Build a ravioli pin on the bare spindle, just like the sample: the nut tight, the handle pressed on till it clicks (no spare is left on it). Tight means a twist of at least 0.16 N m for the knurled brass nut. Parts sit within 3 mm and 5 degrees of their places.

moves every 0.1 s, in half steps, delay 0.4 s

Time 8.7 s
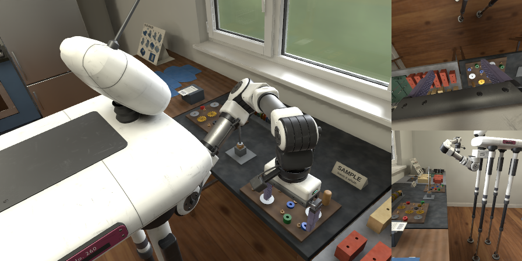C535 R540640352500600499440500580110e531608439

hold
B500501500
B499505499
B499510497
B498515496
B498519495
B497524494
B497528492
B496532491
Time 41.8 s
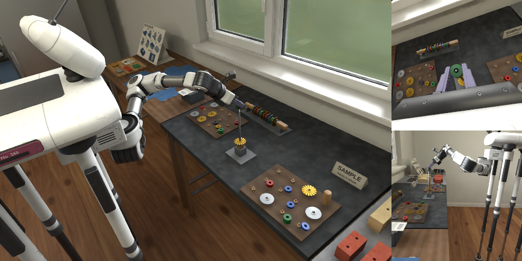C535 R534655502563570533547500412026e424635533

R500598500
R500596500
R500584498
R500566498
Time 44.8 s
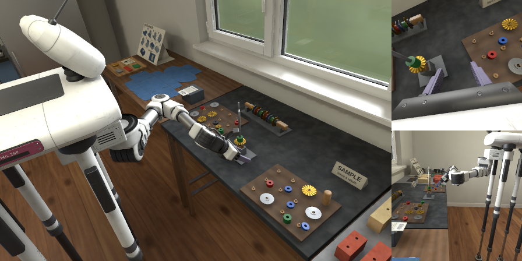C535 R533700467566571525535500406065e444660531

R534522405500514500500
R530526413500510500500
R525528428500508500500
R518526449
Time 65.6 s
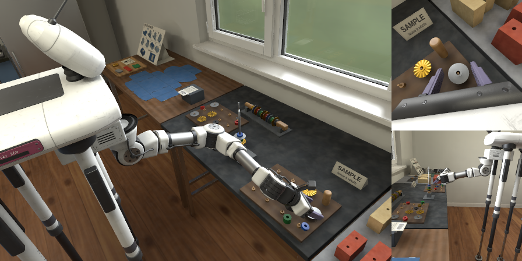C535 R586715406570570509513500401064e501676480

R500500500500500502484
hold
R500500500500500500500
hold
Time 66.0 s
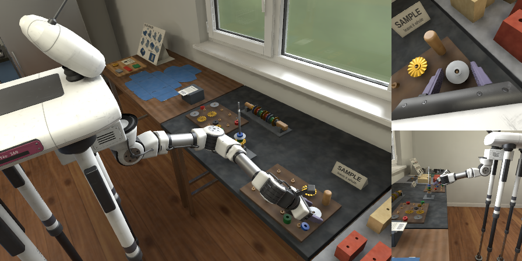C535 R586719406570570509513500401064e500678480

hold
hold
R500488500500500500494
R500466500
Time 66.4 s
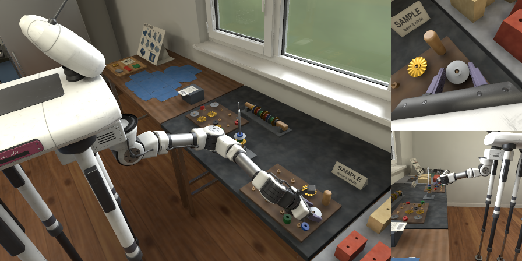C535 R586719406570571509513500401053e500678480

R494438509
R484418525500498500500
R471416547500494500500
R458424564500492500500
R452434575500490500500
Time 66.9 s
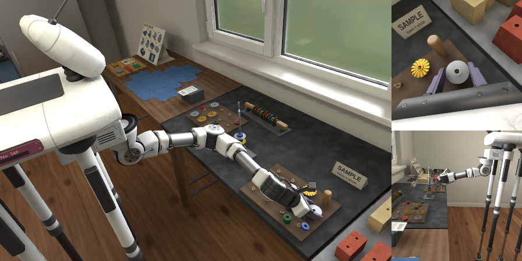C535 R586715406570571509513500401053e501676480

R451436579502490500500
R449436579502490500500
R449436581500490500500
R449436581500488500500
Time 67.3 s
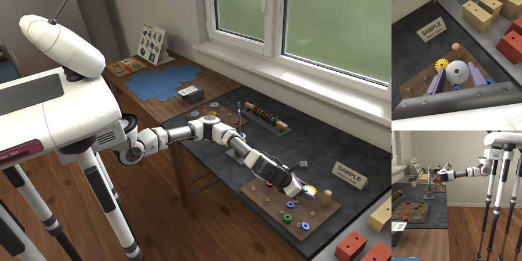C535 R579698416570571511516500401053e498670489

R449438581500490502500e454464555
R449438579500490502500e447438560
R449436579500490500500e444440557
R449436579500490500500e441456550
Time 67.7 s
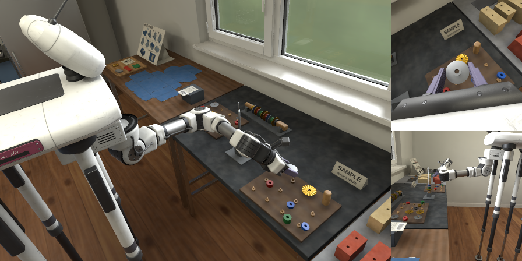C535 R568684433569570516523500403053e490665501

R449438581500490502500e433452550
R449436581501490502500e425436550
R447436580502490500500e422444544
R449436579500490500500e415440538
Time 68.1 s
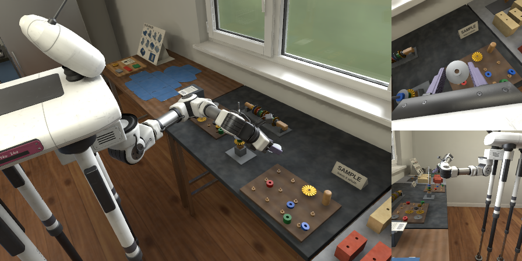C535 R557671449568570521530500405053e479655514

R449438579500490500500e412448533
R452444583500490500500
R456454593500490500500
R467472599500490500500
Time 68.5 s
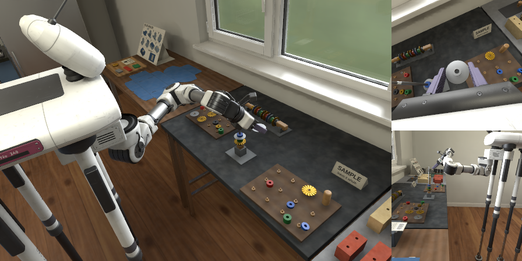C535 R547658466566571526537500407053e464645524

R477490599500492500500
R486502587500494500500
R491506566500496500500
R495506540
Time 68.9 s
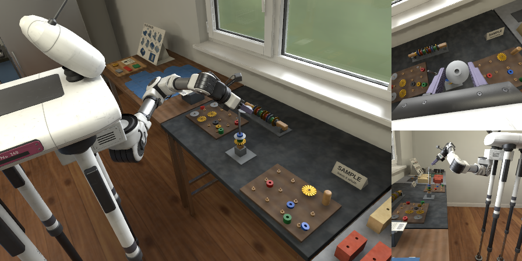C535 R537647485564570530543500410053e446638530

hold
R501500502
hold
hold
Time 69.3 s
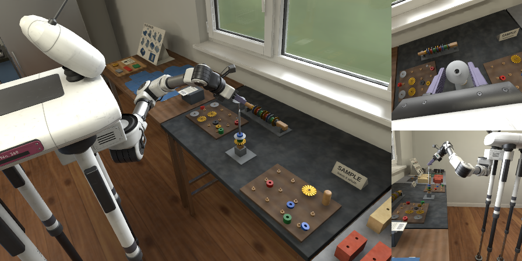C535 R534647501563571533546500411053e433643533

R500514500
R500528500
R500540500
R500546500
